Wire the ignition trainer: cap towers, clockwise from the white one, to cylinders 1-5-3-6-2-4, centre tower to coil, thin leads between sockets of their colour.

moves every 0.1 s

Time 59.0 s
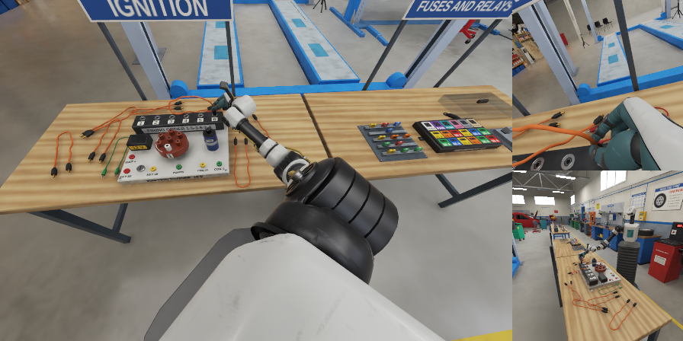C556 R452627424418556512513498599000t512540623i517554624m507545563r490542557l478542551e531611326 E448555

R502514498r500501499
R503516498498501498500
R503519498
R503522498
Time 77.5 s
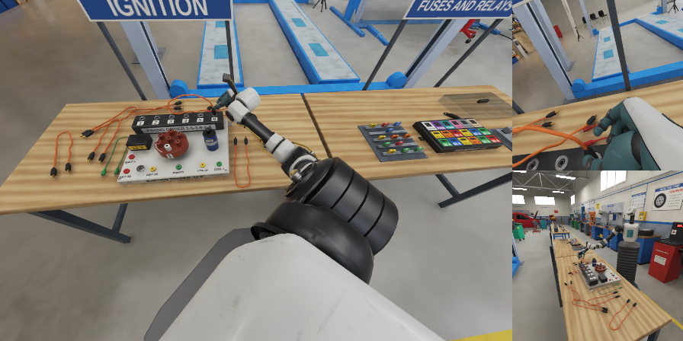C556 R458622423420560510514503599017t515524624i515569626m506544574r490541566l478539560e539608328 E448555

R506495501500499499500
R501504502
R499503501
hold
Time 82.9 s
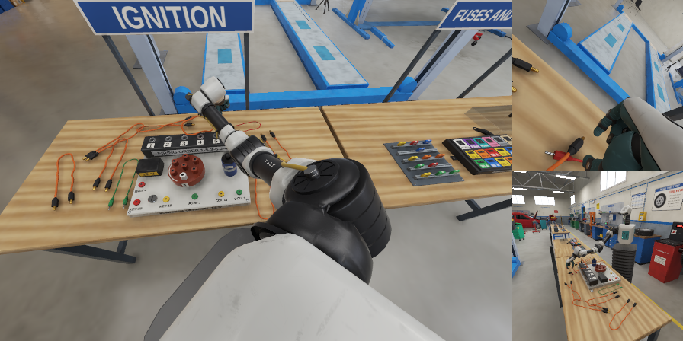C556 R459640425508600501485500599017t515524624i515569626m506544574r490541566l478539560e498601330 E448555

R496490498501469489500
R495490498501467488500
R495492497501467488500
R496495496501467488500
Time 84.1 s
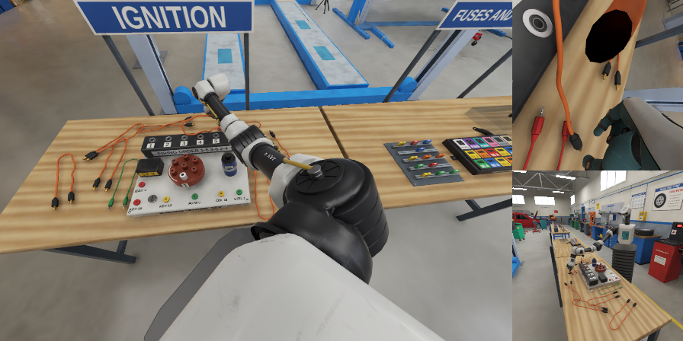C556 R457644425532589533406527520017t515524624i515569626m506544574r490541566l478539560e497595334 E448555

R501509499
hold
hold
R501504499
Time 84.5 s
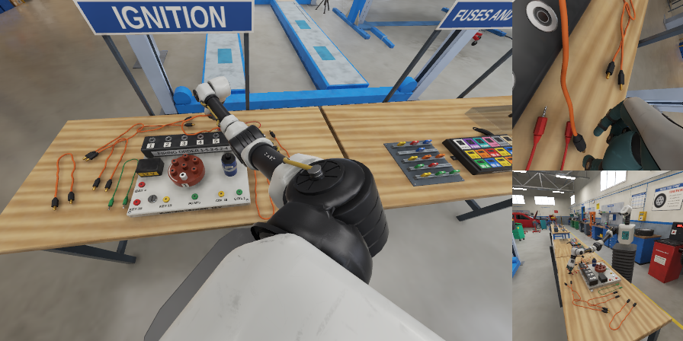C556 R457646425532589533406527520017t515524624i515569626m506544574r490541566l478539560e497594334 E448555

R502511499499499500500
R501513499
R501512499500499501500
R501510499
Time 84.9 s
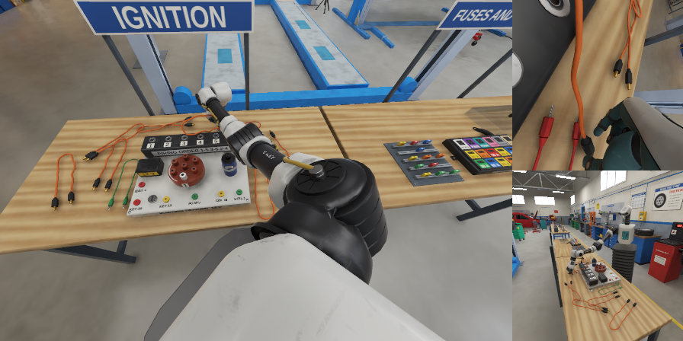C556 R458652425531589533405526519017t515524624i515569626m506544574r490541566l478539560e496593334 E448555

R502508499
R501505499
R501503498
hold
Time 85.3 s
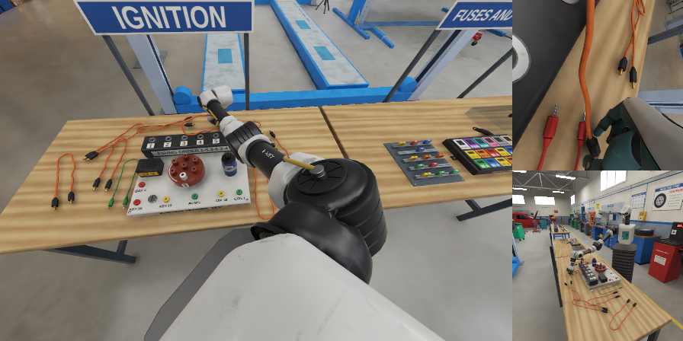C556 R458655426531589533405526519017t515524624i515569626m506544574r490541566l478539560e495592335 E448555

R501499497
hold
hold
R501499498t500504500i500495500
R501500498
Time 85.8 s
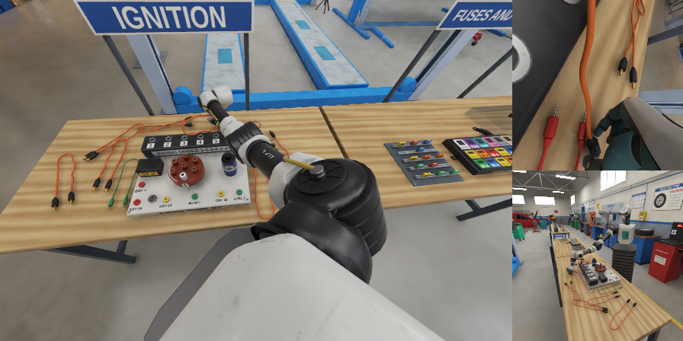C556 R458655426531589533405526519017t515524624i515569625m506544574r490541566l478539560e495592335 E448555

Rt500504500i500494500
Rt500504500i501494500
Rt500504500i501494500
Ri501494500
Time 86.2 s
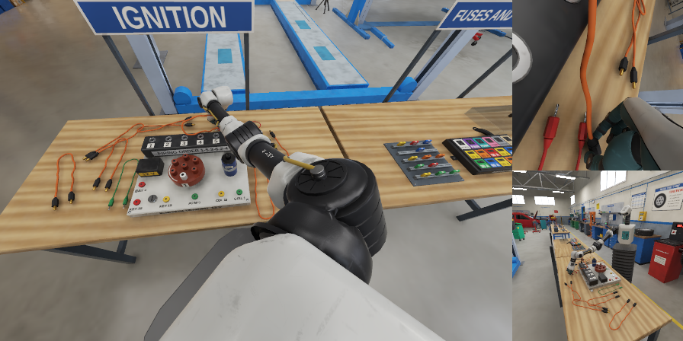C556 R458655426531589533405526519008t515530624i516561626m506544574r490541566l478539560e494591335 E448555

Rt500499500i500498500
Rt501509497i502490496m500500499r500500499l501500499
Rt502520493i503481492m500500497r500500497l501500497
Rt502523492i503479491
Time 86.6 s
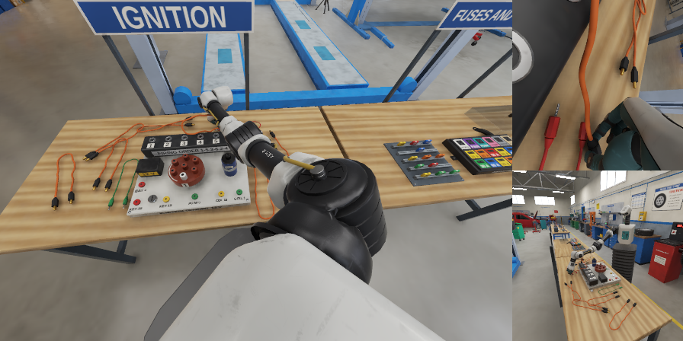C556 R458656426531589533405526519005t515531624i516558625m506544573r490540565l479539559e494591335 E448555

Rt501515496i502487496m500500497r500500497l501500497
Rt501510497i502491497m500500497r500500497l501501497
Rm500500497
Rm500500497r500500497l500500498
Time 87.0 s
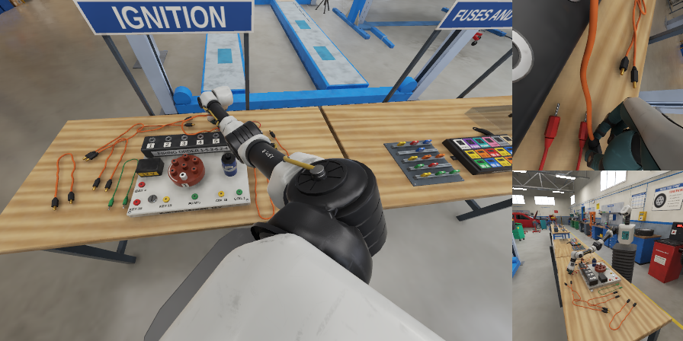C556 R458656426531589533405526519005t515532624i516558625m506544570r490540561l479539555e494592335 E448555

Rm500500497r500501497l500500498
hold
Rm500500497r500501497l500501498
hold
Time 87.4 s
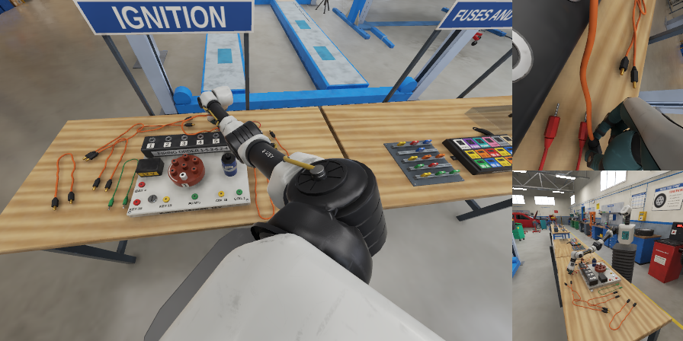C556 R458656426531589533405526519005t515532624i516558625m506544566r490541558l479540552e494591335 E448555

Rm500500497r500501498
hold
R501497498m500501498r499501499l500501499
hold
R501494498t502515495i502486494r500501499
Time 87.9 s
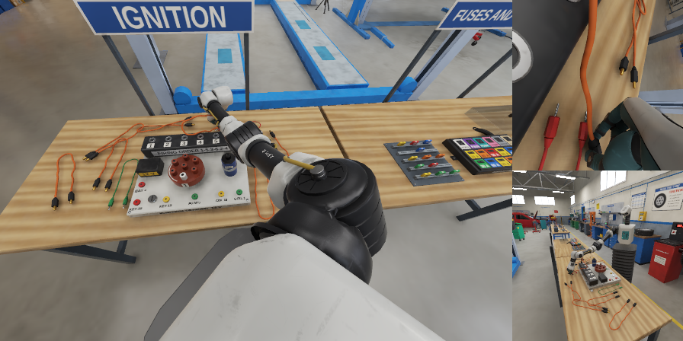C556 R458656426531589533405526519005t515532624i517558625m507545563r490542556l478541551e495592335 E448555

R501489498t502517495i502484494
R501483498r500501500
R501479497500502500500t502517495
R500476496499506500500
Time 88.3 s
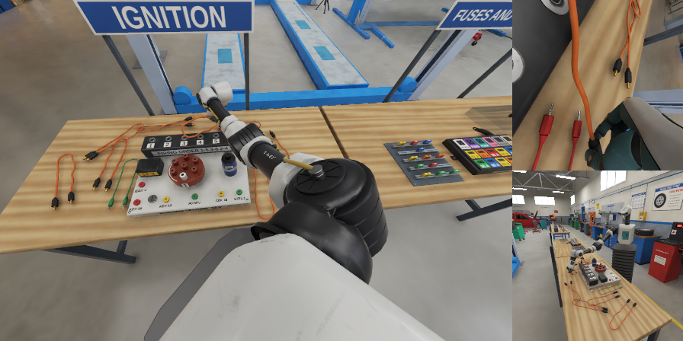C556 R458650426531589533405526519004t516533624i516558625m507545563r490543556l478541551e496593335 E448555

R499474494498512501500
R496474487497518501500
R493474477496524501500
R491473471495527502500t502518493i503481492
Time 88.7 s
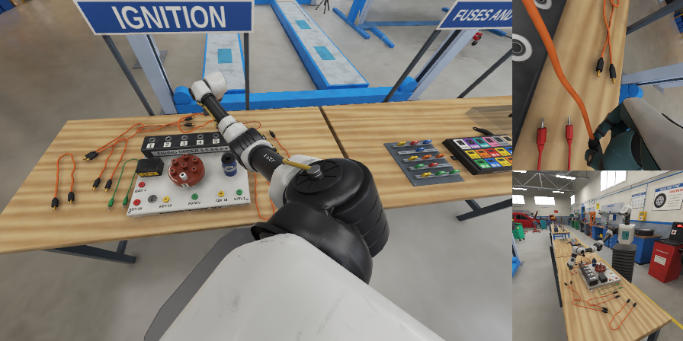C556 R457640420537591520413526541004t516533624i516558625m507545563r490543556l478541551e496597332 E448555

R492473470495527502500t503522491i504477490
R493476474496524501500t503526489i505474487
R494480478496521501500t504529487i506471485
R496486485497514501500t504532485i505467482
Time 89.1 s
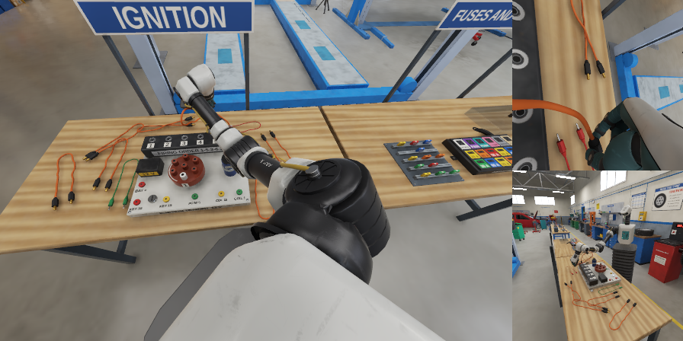C556 R454631410538592503429527566003t515533623i517558625m507545563r490543556l478541551e493599329 E448555

R498492492499506500500t505531486i506469483
R500497497t503523491i504476489m500500499r500501499l500501499
Rt503515495i503484494
Ri503484494r500500499
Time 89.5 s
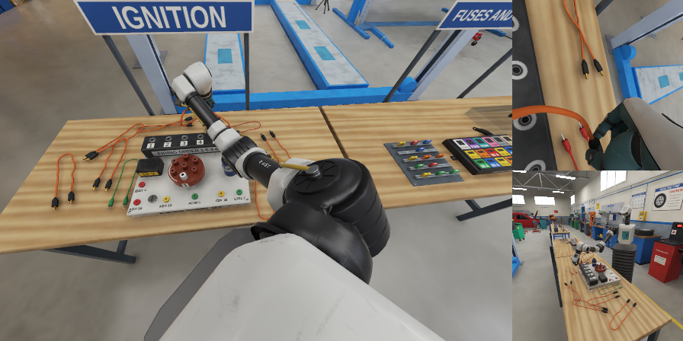C556 R453629407538592498436528571004t515533624i517558625m507545562r490544555l478542550e492599328 E448555

hold
hold
R500498499
hold
hold
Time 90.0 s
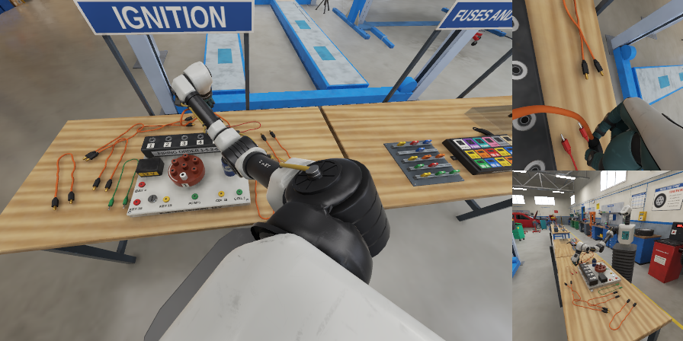C556 R453629407538592498435528571004t516533624i517558625m507545562r490543555l478542550e492599328 E448555

hold
B499503500
B496513500
B492526500
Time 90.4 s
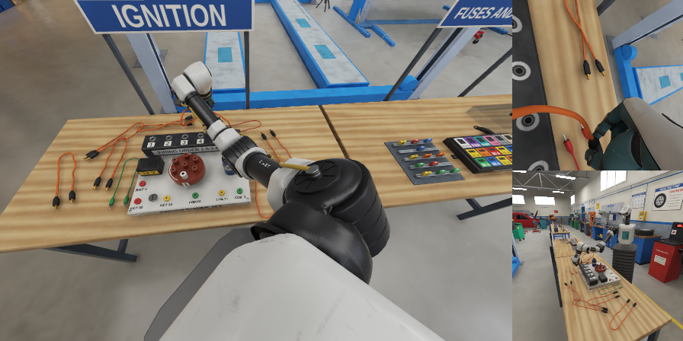C557 R453630406538593497435528571004t516533624i517558625m507545562r490543555l478542550e492599327 E448555

R498496494 B489538500
B487546501
B485550501
B485549500
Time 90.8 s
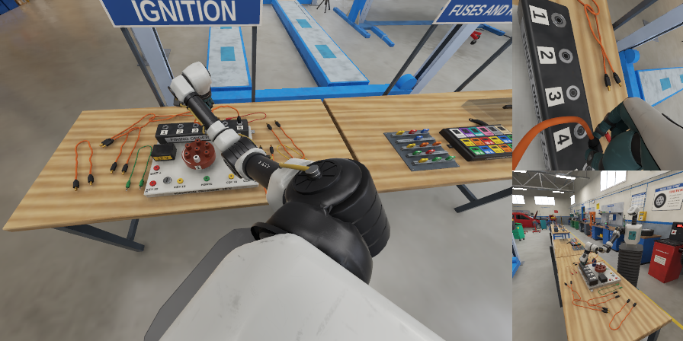C556 R453629407538592498435528571004t516533624i517558625m507545562r490543555l478542550e492600328 E448555

B487544500
B490536500
B493524500
B497511500
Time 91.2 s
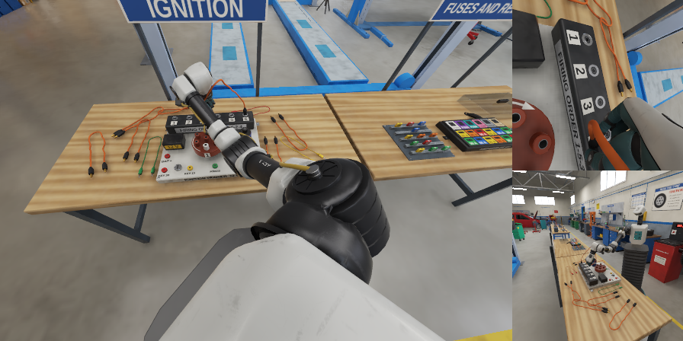C556 R454629409538592498435528571004t516533624i517558625m507545562r490543555l478542550e493599331 E448555

hold
hold
hold
hold
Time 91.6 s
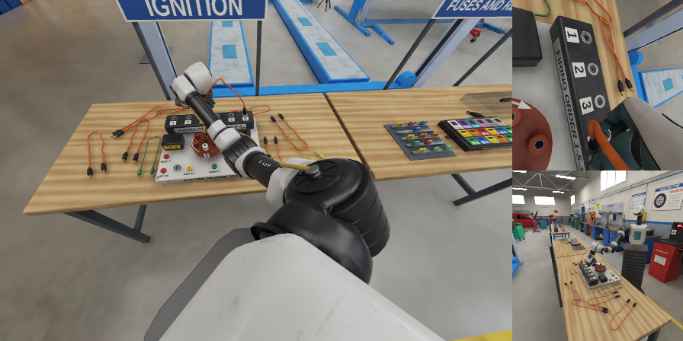C556 R453630407538592498435528571004t516533624i517558625m507545562r490543555l478542550e492599327 E448555

hold
Rt504516495m500500501r500500501l501500501
hold
hold
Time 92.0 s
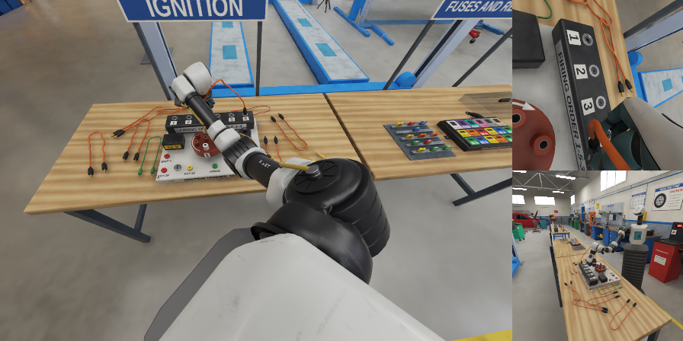C556 R453629407538592498435528571004t517532624i517558625m507545563r490543556l478542551e492599328 E448555

hold
hold
R500494495503506504500
R500491493505514507500t501517494
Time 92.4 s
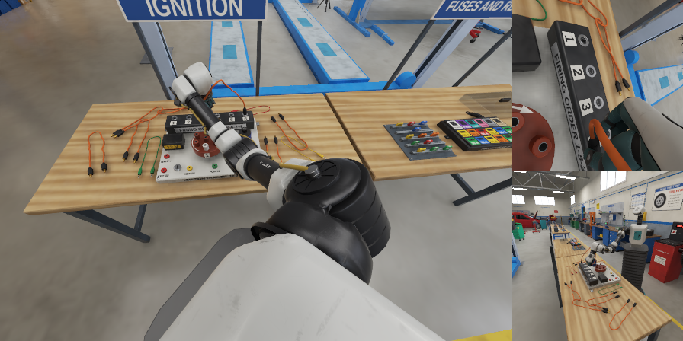C556 R453628406534594498439524575004t518532624i517558625m507545563r490543556l478542551e493600327 E448555

R501489491507520511500
R500487489509524513500
R500487488510527514500
R499486487510528515500
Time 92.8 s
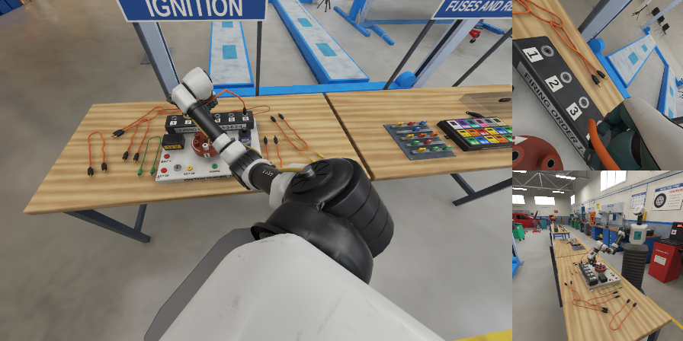C556 R452624403515599502468503595004t517533624i517558625m507545563r490543556l478542551e497608323 E448555

R499486487511529516500
R500486487511529515500t501519494i502482493
R499486487510529515500t502522491i503478490
R499486487510529516500t503526489i505474488
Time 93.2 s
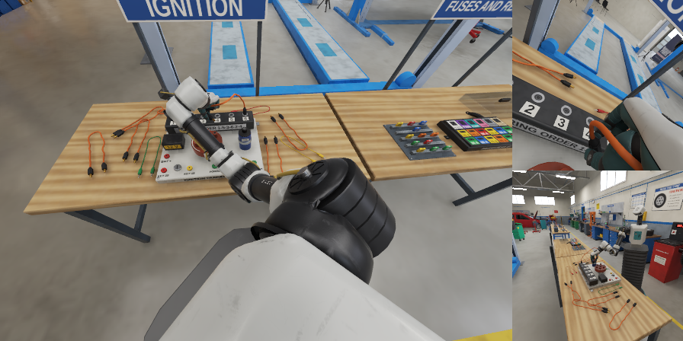C556 R451619398495599515511486598004t517533624i517558625m507545563r490543556l478542551e497614315 E448555

R499487486511529516500t502530486i506469484
R499487486511529515500t503533484i506466481
R498487486510529515500t504536482i508464479
R498487486510529515500
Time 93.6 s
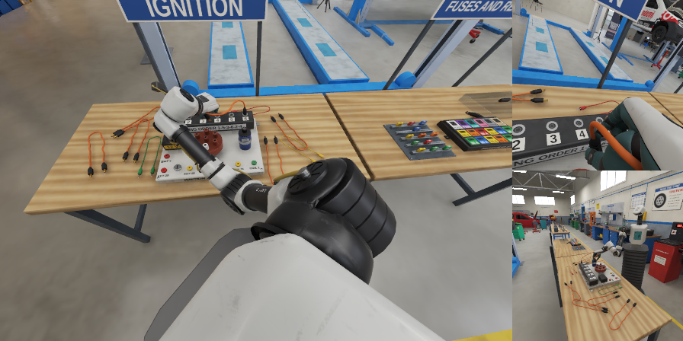C556 R450614394484592535555479581003t516534623i516557625m507545563r490543556l478542551e491616307 E448555

R498487486510529515500t504533484i507466481
R497488486510529515500t503530487i506469485
R497491487511528516500t502524491i505476489m500500499r500500499l500500499
R497497488511528515500t501518494i503481493
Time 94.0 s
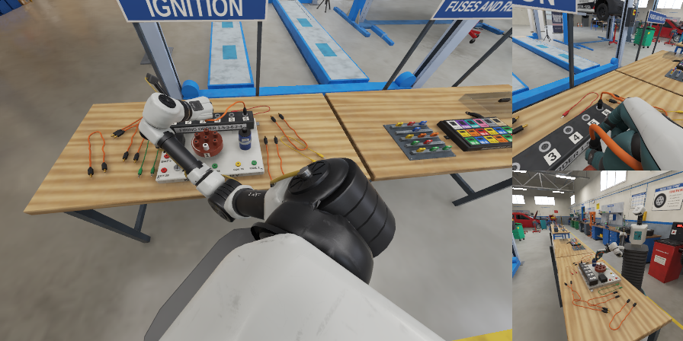C556 R449610389483581556587486548003t515533624i516557625m507545562r490543556l478542550e484615301 E448555

R498504491510527514500
R499509495509524513500
R500513497507518510500
R500513498504513507500t503524492i504477490m500500501l500500501
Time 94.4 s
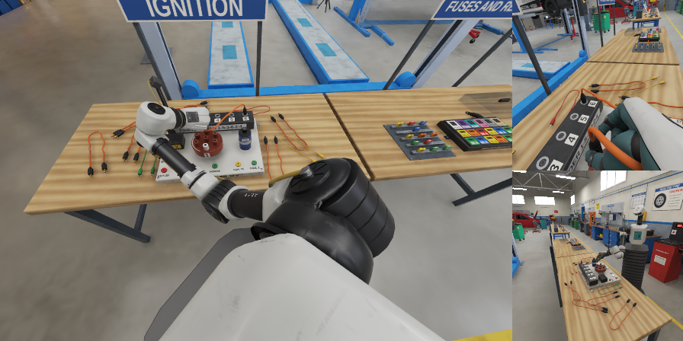C556 R449614388490572569598498517004t514532624i516557625m507545562r490543555l478542550e480613299 E448555

R499513497502507504500t503528489i505474487
R499511497t504532487i506470485
R500507497t505535484i505467481
Rt507538481i507464478
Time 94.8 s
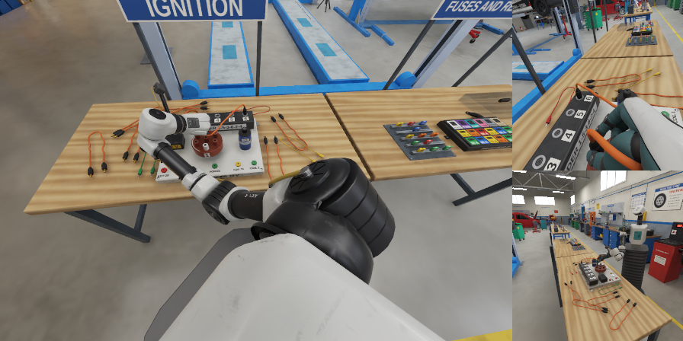C556 R449619388490571570599500514003t512533624i517556625m507545563r490543555l478542551e480614299 E448555

Rt507540480i507463477
Rt508539480
R500498499i507462477
R500499499501501496500
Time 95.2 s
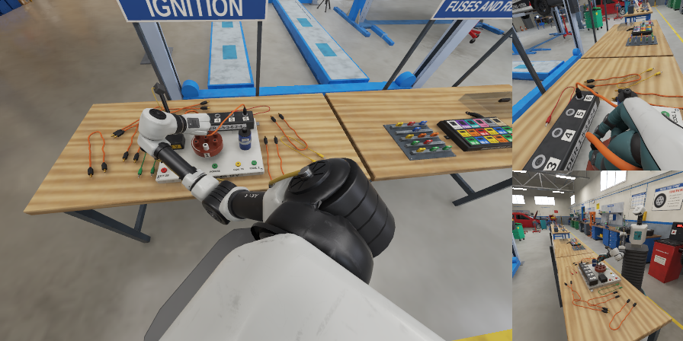C556 R449619388491571570599499514000t509535623i517556625m507545563r490543555l478542551e480614299 E448555

R499499500502501491500
R498500500502500489500
R498500501502500489500
R499501501502500489500t509520490i502490493
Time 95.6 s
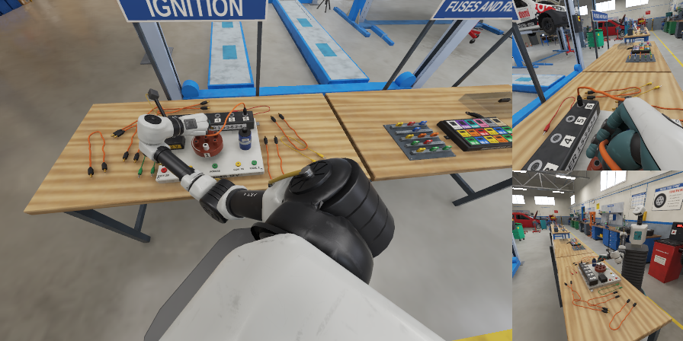C556 R449620389502569572598483513000t510549618i521532614m507546562r490543555l478542551e479613299 E448555

R499500501502500490500t507513495i500499500m500499500
R500500500502500494500t507512495
R500498499501500498500t508513495i501497499
hold
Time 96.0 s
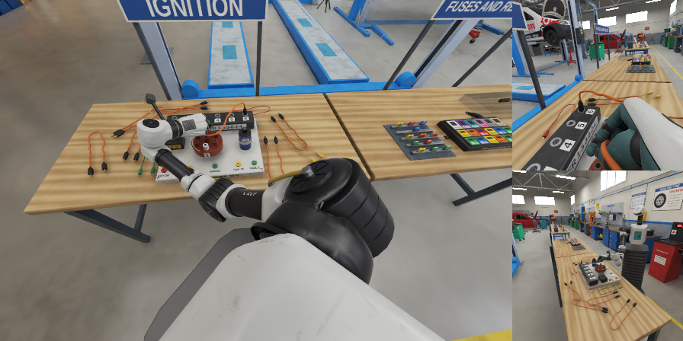C556 R449620390508567574596475513000t510550619i520535617m507545562r490543555l478542551e478612300 E448555

Ri501495497
Rt508513494i501494496
Rt507509496i500498499m500500502r500499501l501499501
R500497499t506495501i498513505r500499503l501498503
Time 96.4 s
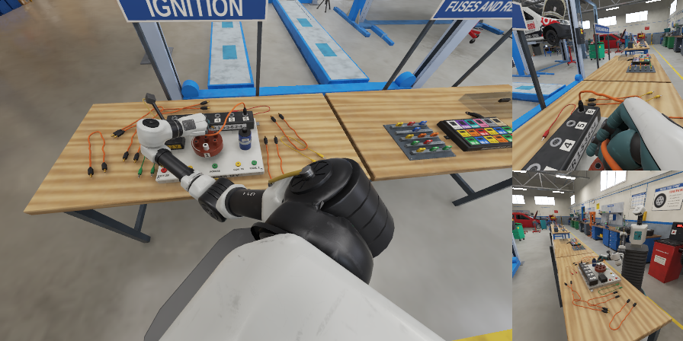C556 R449620390507567573596476513000t510550619i520535618m507545563r490543556l478542551e478612300 E448555

Rt506480505i496529508m500497508r500499506l501498505
Rt505475505i496532507m500497508r500498506l501498507
R500491495t508471506i495537508m499499510r500499504
R499480490t508476504i496525504l500499504
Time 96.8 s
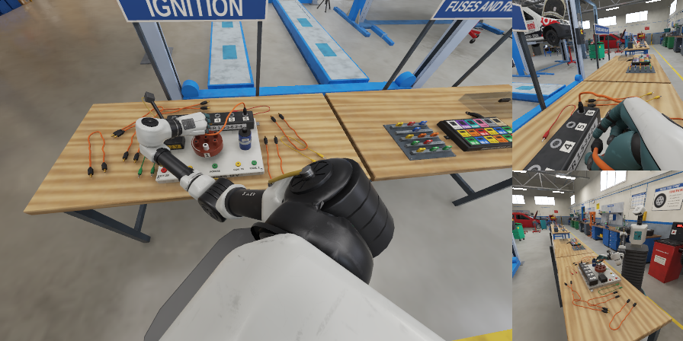C556 R449618389507567573596476513017t515525624i515570625m506543573r490541562l479539558e478612300 E448555

R498468486t505487501i499506501m500500502r500500502
R498460484t501498500i500497500m500501501
R499460487t498505500r500500502
R500465490t497507500i500497500r500500502
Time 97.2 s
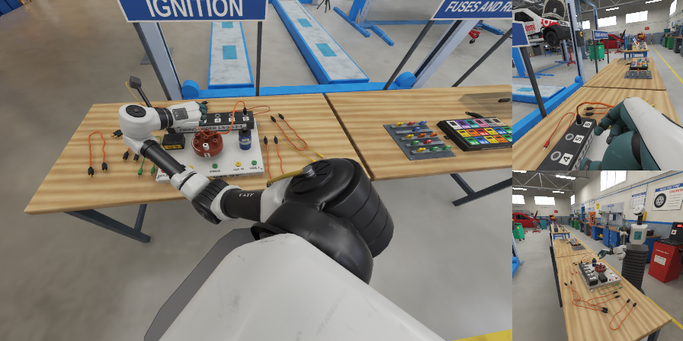C556 R448604384507567573596476513023t517519625i515571626m506543574r490541564l478539560e475610298 E448555

R500472493
R500478495r500499501
R500485497
hold
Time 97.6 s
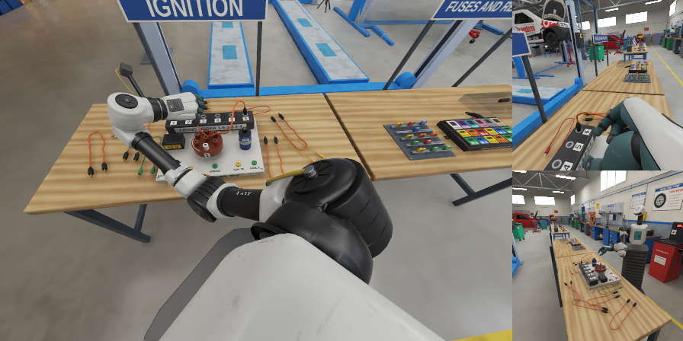C556 R448595382507568573596476513018t515524625i515570626m506544575r490540566l479539560e472608298 E448555

R500497498
hold
hold
R496504502499498498500
R490513506498494495500
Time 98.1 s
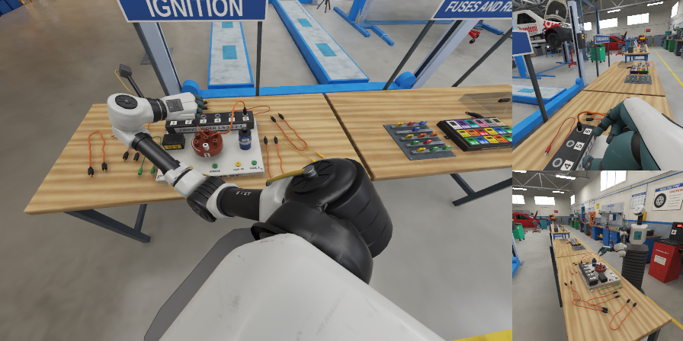C556 R447597383507568573595474515018t515524625i515570626m506544575r490540566l479539560e472607298 E448555

R483522512497490491500
R477530516496486487500
R473535519495483485500
R472538520494482485500
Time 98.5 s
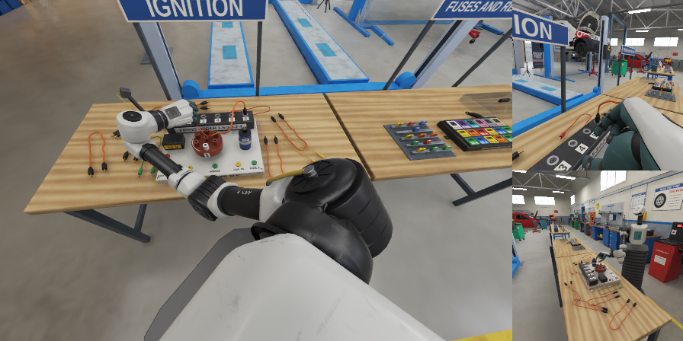C556 R437611391506572569583458536018t515524625i515570626m506544575r490540566l479539560e473608299 E448555

R478536519495484487500
R488532515497487490500
R496526511498492494500
R500520508
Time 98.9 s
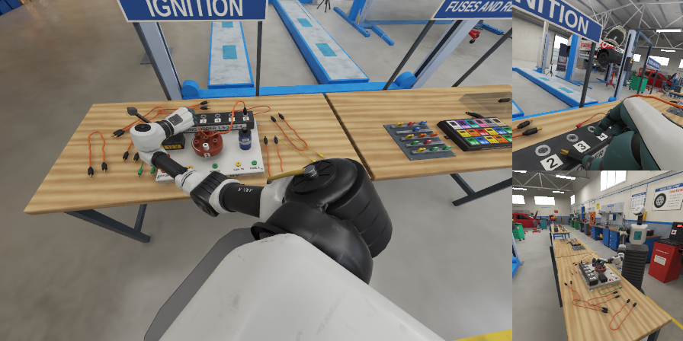C556 R432624397505574567571450550018t515524625i515570626m506544575r490540566l479539560e474607302 E448555

R500511504
hold
R500499499
hold
hold
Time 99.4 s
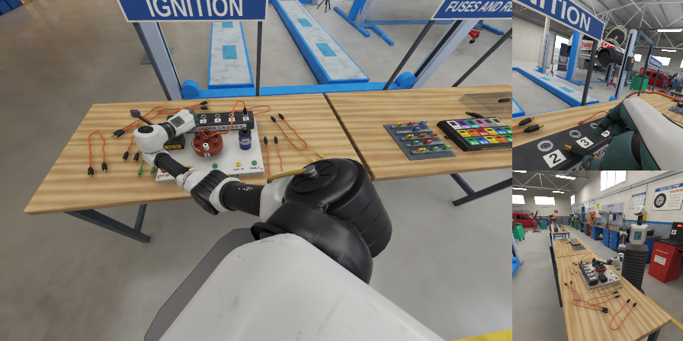C556 R432627398505574567571450550018t515524625i515570626m506544575r490540566l479539560e474607303 E448555

R500501501
R500507505499500499500
R501512509
R501513510
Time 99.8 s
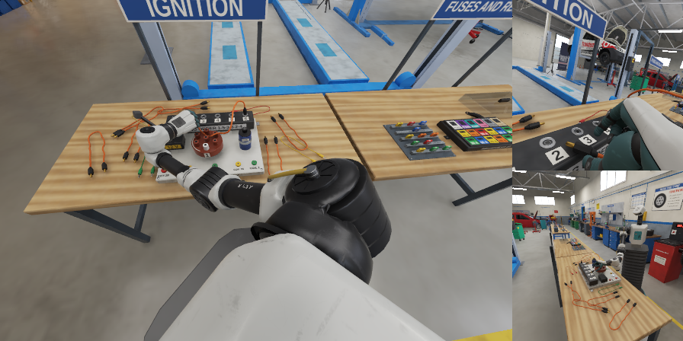C556 R432630401505575566570450551018t515524625i515570626m506544575r490540566l479539560e473605305 E448555

R502512508
R501508505500500500500
R501506503
R500504502
